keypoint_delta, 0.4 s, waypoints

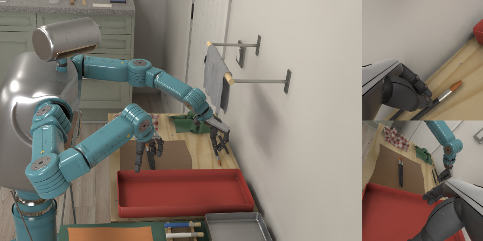R -43 847 1343, 0 100 0, 45 1 89, 96, tips 15 -12 123, 21 106 124, 4 106 125. L 214 977 1677, 0 100 0, -99 0 -13, 0, tips 15 -42 125, 21 -54 126, 4 -50 124. Base. Camera 1019, 3 46 89, 100 -8 0

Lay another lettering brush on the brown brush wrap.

R500500500499499500500499500t500500500 L499500500439501493565500511t501552500i494451499m503507450 B500500500
